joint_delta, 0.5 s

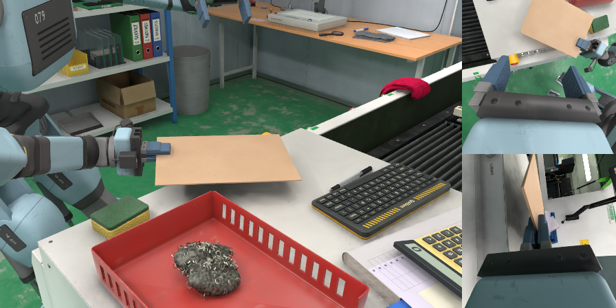R joints 64 63 -117 132 -51 -77 -153, 459 -282 69, 99 12 -3, 3 -1 100, 3. L joints 78 18 -64 102 -106 75 13, 580 -58 312, 26 -59 -76, -91 -41 0, 94. Torso joints 392. Camera 644 -1145 527, -4 88 -47, 100 5 0

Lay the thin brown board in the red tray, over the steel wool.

R522543579527669384454497
